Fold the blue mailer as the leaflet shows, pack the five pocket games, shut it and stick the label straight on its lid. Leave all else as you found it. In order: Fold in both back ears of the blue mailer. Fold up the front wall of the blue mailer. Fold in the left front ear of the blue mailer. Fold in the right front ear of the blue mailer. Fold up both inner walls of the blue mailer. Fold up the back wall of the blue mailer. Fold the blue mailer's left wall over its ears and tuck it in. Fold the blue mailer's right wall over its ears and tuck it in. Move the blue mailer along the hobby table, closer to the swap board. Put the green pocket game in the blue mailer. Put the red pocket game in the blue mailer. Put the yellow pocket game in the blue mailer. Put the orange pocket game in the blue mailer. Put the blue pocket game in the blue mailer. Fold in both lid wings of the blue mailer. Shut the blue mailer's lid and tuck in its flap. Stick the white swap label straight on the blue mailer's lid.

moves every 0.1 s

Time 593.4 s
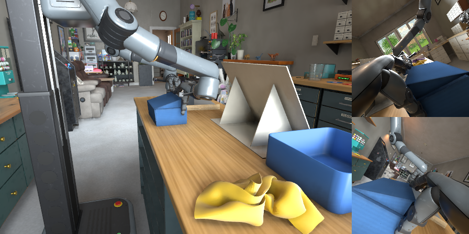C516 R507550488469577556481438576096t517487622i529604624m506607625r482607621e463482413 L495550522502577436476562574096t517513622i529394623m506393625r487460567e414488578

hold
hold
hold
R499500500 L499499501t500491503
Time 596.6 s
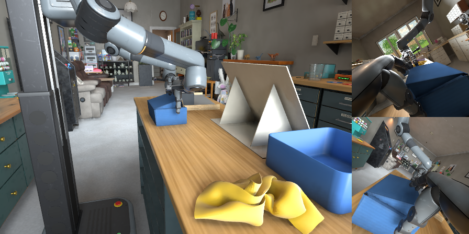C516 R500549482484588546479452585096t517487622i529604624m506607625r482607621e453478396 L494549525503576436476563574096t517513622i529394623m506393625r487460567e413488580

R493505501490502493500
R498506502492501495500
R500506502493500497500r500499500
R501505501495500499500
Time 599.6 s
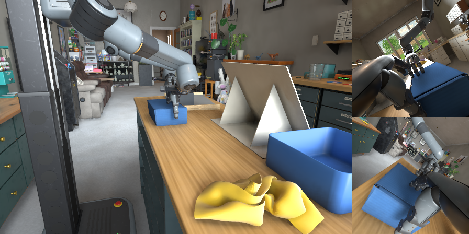C516 R499556483492594533478466591096t517487622i529604624m506608624r482607621e453477396 L494549525503576436476563574096t517513622i529394623m506393625r487460567e413488580

Ri500503499
hold
Ri500503499
hold
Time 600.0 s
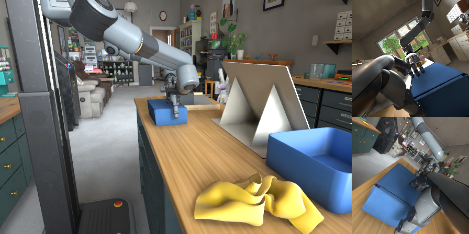C516 R499556483492594533478466591096t517487622i529607623m506608624r482607621e453477396 L494549525503576436476563574096t517513622i529394623m506393625r487460567e413488580

Ri500499500
Rm500496501
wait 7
Rm500496502
hold
hold
hold
hold
Rm500495501
hold
hold
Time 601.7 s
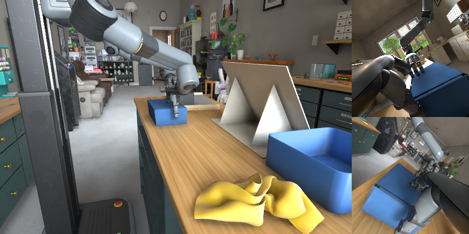C516 R499556483492594533478466591096t517487622i529606623m506607625r482607621e453477396 L494549525503576436476563574096t517513622i529394623m506393625r487460567e413488580

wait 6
Rm500496500
hold
R500502500 L500498502t500497501i499507501m500503500
R500496500 L498486509t500492502i499513501m500508500
R500489499 L495472516t500489502i499515501m500512500
R499479498m500498501 L490462520t500490501i499512500m500512500
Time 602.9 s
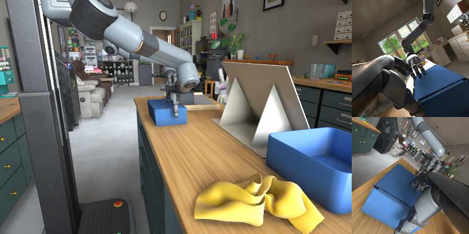C516 R499554483492594532478467592096t517487622i529606623m506604625r482607621e453476394 L493543529503577436476563574086t517506624i528406625m506401625r487460567e410486584

R498472497m500502500e501484485 L487459521499499500500t500489500i499512500m500512500
R497470496m500503500e501482484 L486463525499495499500t500490500i499512500m500512500
R497471496 L487470528498490498500t500490500i499512500m500512500
R498472497500501500500m500502500 L489480529498487496500t500489500i500505500m500512500
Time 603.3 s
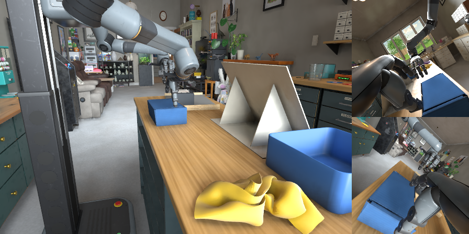C516 R498542481492595532478468592096t517487622i529606623m506606625r482607621e453469388 L488527540509576436471564571059t517493624i526421625m506416625r487460567e396482593

R498471497499503500500 L492490528498485495500t500490500i500505500m500511500
R496471497499505500500 L495497526497484495500t500490500i500503500m500505500
R496472497499507500500 L496499524497483496500t500499500e470499497
R496476497498508500500 L496500523498483496500t501486498i499510499m500508498r500500498e472499496
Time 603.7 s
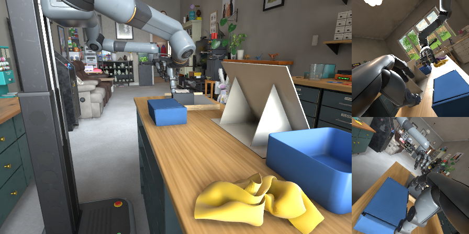C516 R497529480495595530485469594096t517487622i529606623m506607625r482607621e451461381 L486524552530573438459568561041t517483624i526426625m506425625r487460567e381481594

R496479497497509501500 L496502522498484495500t500497500i500501500m500502500r500499500e473501492
R496482498497510500500 L497503522498484495500t500489498i500504499m500506499r500500499
R496484499498510500500 L497503522498484495500t499503500i500496500m500497501r500500501
R496485500498509500500 L497503521498483495500
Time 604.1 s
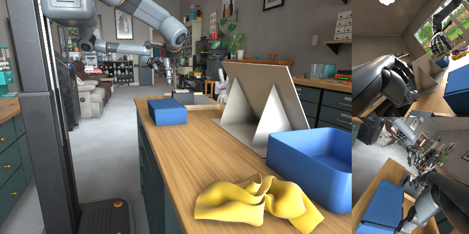C516 R495521479499596527499473596096t517487622i529606623m506607625r482607621e448453375 L485525562549568446451573548028t517475623i526430624m506430624r487460566e370482589

R497485499498509500500 L497503521498483495500
R496486499498510500500 L497503521499484496500
R496486499497510500500 L497504521499484496500
R496486499497510500500 L498504521498484495500
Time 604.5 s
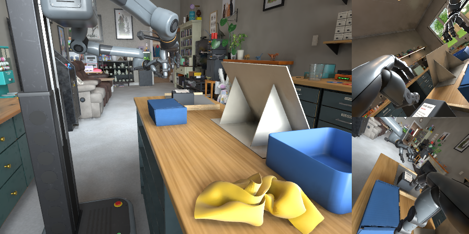C516 R494515478502597523511476597096t517487622i529606623m506607625r482607621e446446372 L484525570564564457446577535036t517479623i526427624m506427625r487460567e362484581

R497487499498509500500 L498504521498483495500
R498492500499505500500e496496498 L498504520498483495500e491507477
L498503520498484495500e493507477
L498504521498484496500
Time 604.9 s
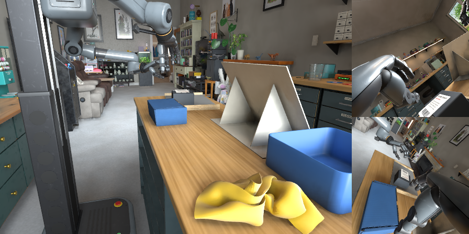C516 R493511478504598520521479596096t517487622i529606623m506607625r482607621e444445371 L484527582578557475446582517036t517479623i526427624m506427625r487460567e359488570

L499503519499484496500
L499502511500490497500
hold
hold
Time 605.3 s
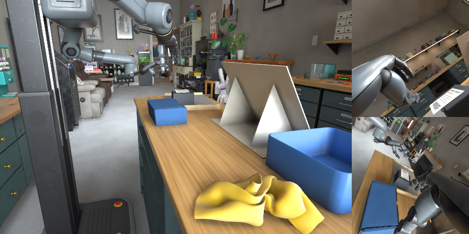C516 R493511478504598520521479596096t517487622i529606623m506607625r482607621e444445371 L483528587584553487447585508036t517479623i526427624m506427625r487460567e358491563

hold
hold
hold
hold
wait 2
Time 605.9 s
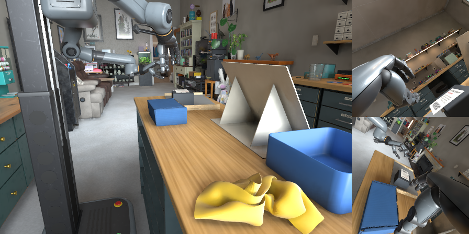C516 R493511478504598520521479596096t517487622i529606623m506607625r482607621e444445371 L484528587584553487447585508036t517479623i526427624m506427625r487460567e359491563

hold
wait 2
R500503500 L500503500
R500509500e500509500 L500509500e500509501
R500517500e500517500 L500517500e499517501
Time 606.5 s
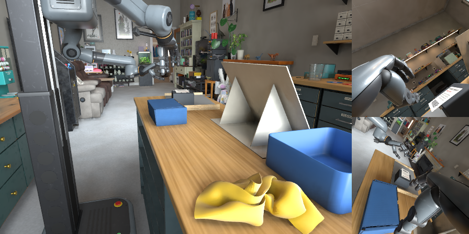C516 R493514478504598520521479596096t517487622i529606623m506607625r482607621e444446371 L484531587584553487447585508036t517479623i526427624m506427625r487460567e359492563

R500523500e499523500 L500523500e500522500
R501525500e499525501 L500526500e502522499
R500524500e500523501 L500524500e502522499
R500520500e500520500 L500520500e500521500
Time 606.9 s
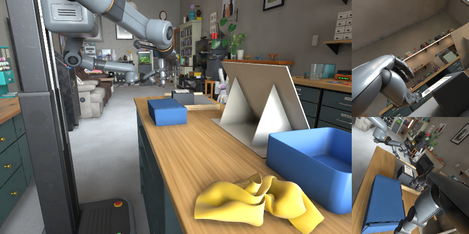C516 R493525478504598520521479596096t517487622i529606623m506607625r482607621e444457371 L484541587584553487447585508036t517479623i526427624m506427625r487460567e359502563

R500520500e500520500 L499520500e499521500
R500521500e500520500 L499520500e499521500
R500520500e500520500 L500520500e499521500
R500516500e500517499 L500516500e498519502
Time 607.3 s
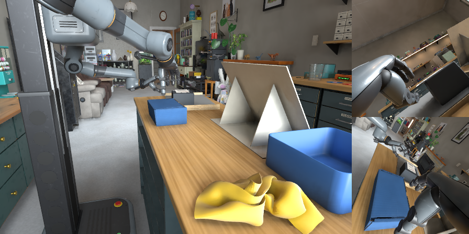C516 R493533478504598520521479596096t517487622i529606623m506607625r482607621e444466371 L483550587584553487447585508036t517479623i526427624m506427625r487460567e359511563

R500509500e500510499 L500509500e497513502
hold
hold
hold
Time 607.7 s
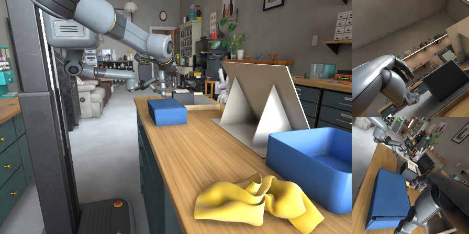C516 R493535478504598520521479596096t517487622i529606623m506607625r482607621e444468371 L483551587584553487447585508036t517479623i526427624m506427625r487460567e358514563

hold
hold
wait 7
L513500498
L526500496
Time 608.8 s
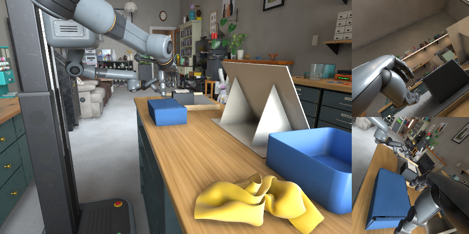C516 R493535478504598520521479596096t517487622i529606623m506607625r482607621e444468371 L487551587584553487448585508036t517479623i526427624m506427625r487460567e360515563

L528501495
L524500497
L518500497
L513500498e509501506
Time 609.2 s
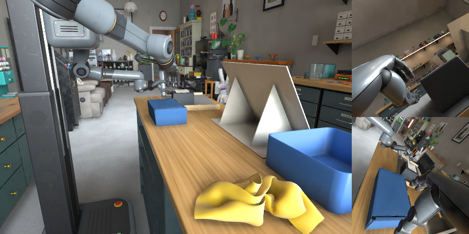C516 R493535478504598520521479596096t517487622i529606623m506607625r482607621e444468371 L497552585584553487447585508036t517479623i526427624m506427625r487460567e368517565

L508499499
L504500499
hold
hold
hold
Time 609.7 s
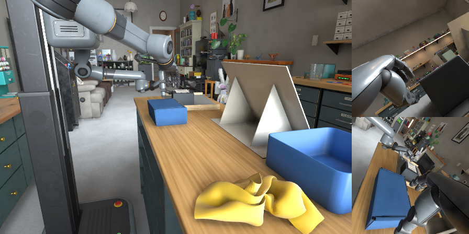C516 R493535478504598520521479596096t517487622i529606623m506607625r482607621e444468371 L499552585584553487447585508036t517479623i526427624m506427625r487460567e370517567

hold
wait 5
Lt500495500i500504500m500505500
hold
Li500504500m500505500
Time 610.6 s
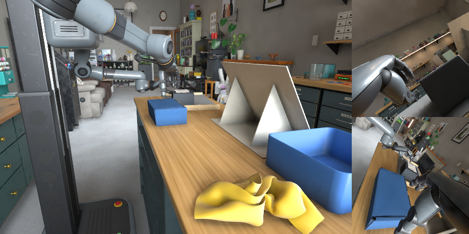C516 R493535478504598520521479596096t517487622i529606623m506607625r482607621e444468371 L499552585584553487447585508028t517475623i526431624m506431625r487460567e370517567

Lt500497500i500504500m500505500
Lt500497500i500504500m500505500
Li500504500m500505500
Lt500497500i500504500m500505500
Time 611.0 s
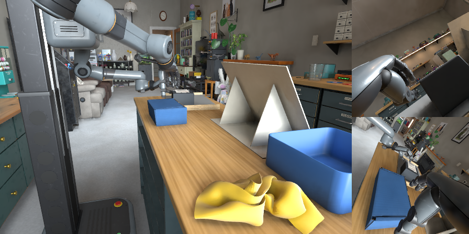C516 R493535478504598520521479596096t517487622i529606623m506607625r482607621e444468371 L499552585584553487447585508020t517472623i525435624m506437625r487460567e370517567

Lt500497500i500504500m500505500
Lt500497500i500504500m500505500
Lt500496500i500504500m500505500
Lt500496500i500504500m500506500
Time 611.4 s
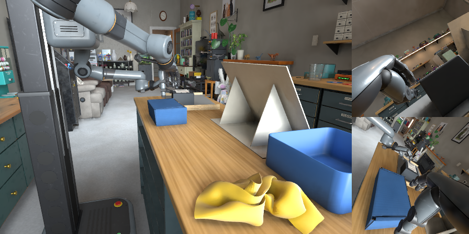C516 R493535478504598520521479596096t517487622i529606623m506607625r482607621e444468371 L499552585584553487447585508011t517469623i525440624m506443625r487460567e370517567

Lt500496500i500504500m500506499
Lt500496500i500504500m500505499
Lt500496500i500504500m500500499
Lt500496500i500504500
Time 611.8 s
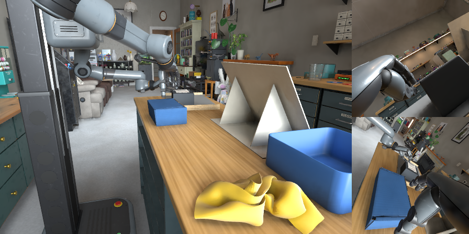C516 R493535478504598520521479596096t517487622i529606623m506607625r482607621e444468371 L499552585584553487447585508003t517464623i524445625m506445625r487460567e370517567

Lt500496500i500505500
Lt500496500i500500499
L501500500t500495500i500500499
Lt500496499i500504499m500501500
